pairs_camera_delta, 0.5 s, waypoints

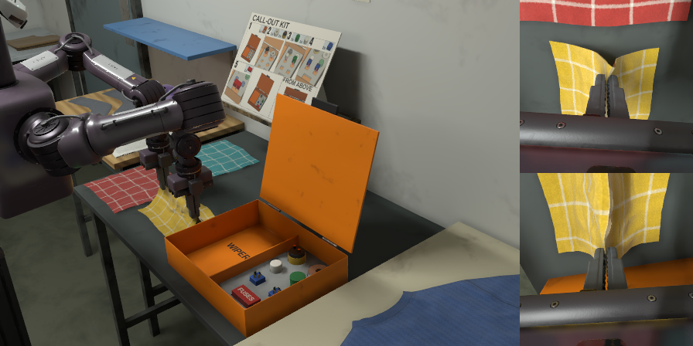R -178 107 1564, 5 89 45, 86 -28 44, 3. L -284 35 1719, 5 89 46, 85 -28 44, 3. Base. Camera 1646, -6 -89 -45

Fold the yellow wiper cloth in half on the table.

R: position x=+2 y=-36 z=-14 rotation rx=-0.1 ry=+0.1 rz=+0.1 grip=+3 | L: position x=+4 y=-36 z=-14 rotation rx=-0.5 ry=+0.4 rz=-0.4 grip=+3 | base forward=+0 left=+0 turn_left=+0.0
